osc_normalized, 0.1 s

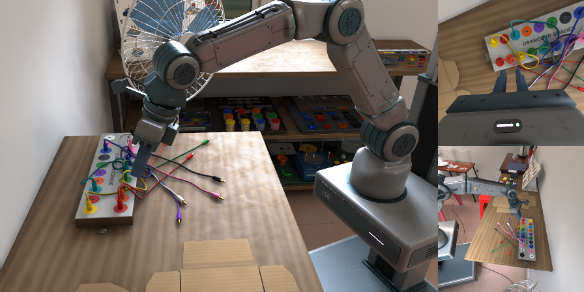R 711 -36 96, 35 -9 -93, -50 -86 -11, 19. Camera 869 646 545, -38 -78 -50, -90 43 2

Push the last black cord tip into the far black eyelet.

[-0.187, -0.029, -0.005, 0.189, 0.237, -0.096, 0.65]
